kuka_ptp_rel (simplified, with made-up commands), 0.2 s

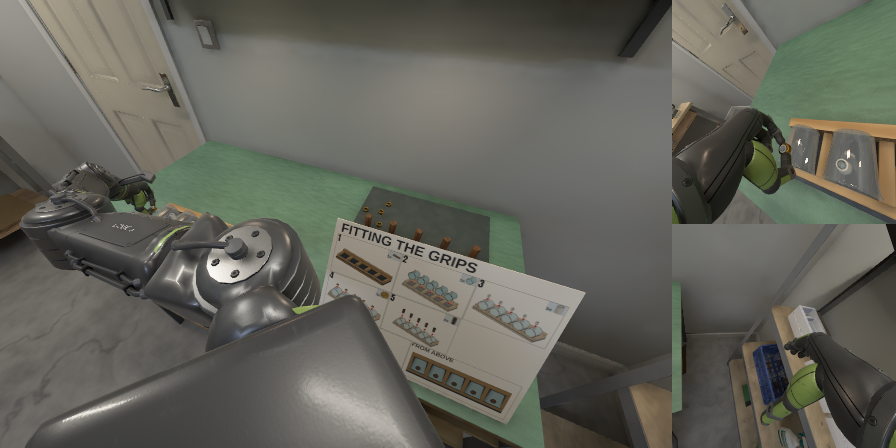R joints 123 40 -81 88 -93 97 -132, 504 -189 506, 0 0 -100, 100 0 0, 96, tips 15 -12 123, 21 106 124, 4 106 125, -13 107 122, -28 104 102. L joints 101 139 -110 36 114 -41 -29, -240 821 92, 1 2 -100, -10 -99 -2, 6, tips 18 -32 107, 18 -61 108, 6 -45 62, -10 -43 56, -22 -42 51. Torso joints 446. Base. Head 66 46. Camera 52 76 616, 28 63 -72, 91 -41 0

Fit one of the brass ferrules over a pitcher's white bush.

L: PTP_REL {A1 0.85, A2 -0.30, A3 -0.11, A4 -0.93, A5 -0.12, A6 -0.03, A7 -0.70}
L: GRIP(0.0)
